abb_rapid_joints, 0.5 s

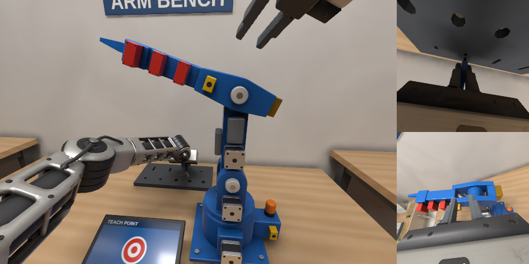R joints 135 21 -83 91 -85 65 69, 449 57 493, 68 53 -50, 40 -85 -35, 26. L joints 90 24 -115 42 -105 37 50, 745 312 52, 69 17 -71, -25 97 0, 11. Torso joints 229. Base. Head 20 20. Camera 128 32 443, 88 32 -34, 34 -94 0
T_ROB_R: MoveAbsJ [135.3,21.4,-82.5,90.5,-85.3,64.9,68.9], vmax, fine, tool0;
T_ROB_R: g_MoveTo 26.3;
T_ROB_L: MoveAbsJ [90.1,24.3,-115.2,41.8,-104.7,37.4,49.7], vmax, fine, tool0;
T_ROB_L: g_MoveTo 11.2;
Set_torso [229.0];
Set_base [0.0,0.0,0.0];
Set_head [20.0,20.0];

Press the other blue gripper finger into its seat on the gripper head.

T_ROB_R: MoveAbsJ [135.3,21.4,-82.5,90.6,-85.4,64.9,69.0], vmax, fine, tool0;
T_ROB_L: MoveAbsJ [92.1,26.5,-115.1,45.7,-105.0,38.1,49.8], vmax, fine, tool0;
T_ROB_L: g_MoveTo 0.0;
